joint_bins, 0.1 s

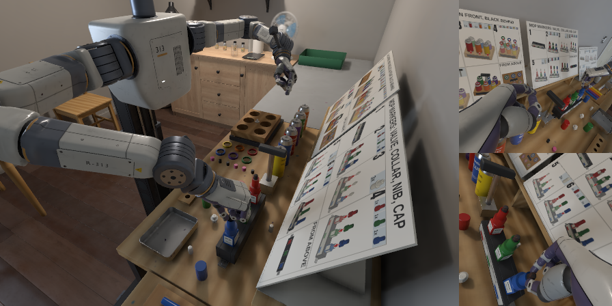R joints 103 73 -119 107 97 -37 -12, 522 -317 150, 0 0 -100, 76 65 0, 2, tips 15 34 125, 16 58 126, 6 44 74, -10 40 66, -21 39 59. L joints 89 76 -92 121 121 -34 24, 455 154 284, -26 -72 -64, -94 34 0, 0, tips 33 -78 95, 28 -110 121, 5 -40 64, -9 -38 59, -22 -37 55. Torso joints 779. Base. Camera 684 -635 601, -37 71 -60, 89 46 -1

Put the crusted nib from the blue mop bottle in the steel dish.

129 129 129 129 128 126 128 0 128 128 128 128 128 128 128 128 128 128 128 128 128 128 128 133 128 122 128 129 129 127 0 128 128 128 128 128 128 128 128 128 128 128 128 128 128 128 129 128 128 128
